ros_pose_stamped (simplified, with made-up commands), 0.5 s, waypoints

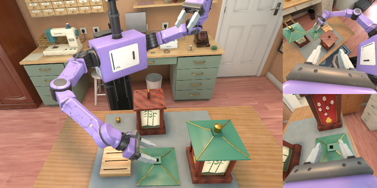R 698 -190 105, 43 70 -57, 85 -53 0, 56. L 450 159 489, 12 -70 -71, -99 -17 0, 56. Base. Camera 1050 -403 733, -70 37 -61, 51 86 -7
right_pose: {position: {x: 0.6979, y: -0.1895, z: 0.1048}, orientation: {x: -0.776, y: -0.431, z: -0.403, w: 0.225}}
right_gripper: {position: 0.0561}
left_pose: {position: {x: 0.4504, y: 0.1586, z: 0.4888}, orientation: {x: 0.706, y: -0.596, z: 0.293, w: 0.247}}
left_gripper: {position: 0.0562}
base: {forward: 0.0000, left: 0.0000, turn_left: 0.000}

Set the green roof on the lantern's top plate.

right_pose: {position: {x: 0.7108, y: -0.1709, z: 0.0610}, orientation: {x: -0.773, y: -0.434, z: -0.403, w: 0.226}}
left_pose: {position: {x: 0.4505, y: 0.1586, z: 0.4889}, orientation: {x: 0.706, y: -0.596, z: 0.293, w: 0.247}}
